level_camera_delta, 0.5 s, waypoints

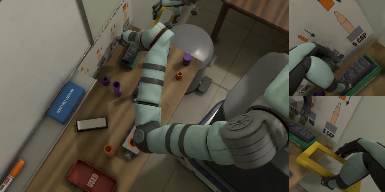R 74 1174 659, -16 93 -34, -92 -2 38, 54, tips 13 10 105, 18 76 106, 3 76 105. L -40 1156 551, -1 100 3, 89 2 -45, 43, tips 13 -12 105, 18 -67 105, 3 -67 105. Base. Camera 1234, 0 95 31, 100 0 0

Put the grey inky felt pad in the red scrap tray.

R500500499500500500485t500519497i500492500m500488499 L500503502497495499500t500500500i500500500m500500500 B500500500
